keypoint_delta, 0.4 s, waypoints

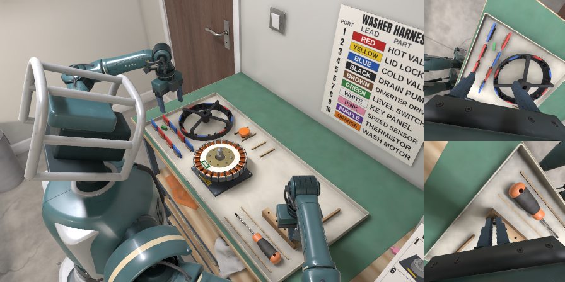R 173 829 500, -1 100 1, -100 -1 0, 10. L -208 724 1022, 0 100 -1, 68 1 74, 80. Base. Camera 878, -5 67 74, 100 7 0

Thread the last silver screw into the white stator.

R500480501490500500508500500 B500500500
